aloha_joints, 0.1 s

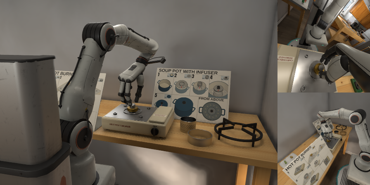R joints 16 23 81 -45 145 141, 501 -100 133, 1 1 -100, -83 56 0, 36, tips 16 38 176, 35 96 179, 9 95 177, -14 59 82, -32 58 74. Torso joints 352. Base. Camera -534 -368 451, 94 22 -25, 22 -97 0
[0.277, 0.398, 1.409, -0.790, 2.524, 2.468, 0.26, 0.016, 0.038, 0.176, 0.035, 0.096, 0.179, 0.009, 0.095, 0.177, -0.014, 0.059, 0.082, -0.032, 0.058, 0.074, 0.352, 0.000, 0.000, 0.000]

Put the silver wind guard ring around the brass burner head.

[0.292, 0.385, 1.421, -0.901, 2.571, 2.308, 0.47, 0.021, 0.022, 0.177, 0.034, 0.111, 0.179, 0.009, 0.114, 0.178, -0.014, 0.058, 0.088, -0.031, 0.057, 0.079, 0.352, 0.000, 0.000, 0.000]
